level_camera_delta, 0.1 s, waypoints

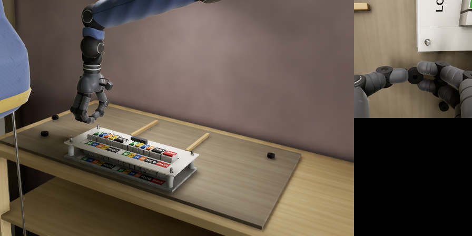R -264 520 1373, 0 100 0, -52 0 -86, 12, tips 0 -18 157, 15 16 159, -15 18 159. Base. Camera 598, 3 33 94, 100 -8 0

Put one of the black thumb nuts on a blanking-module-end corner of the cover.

R524484469500526500488t500509496i500493496m500491496 B500500501
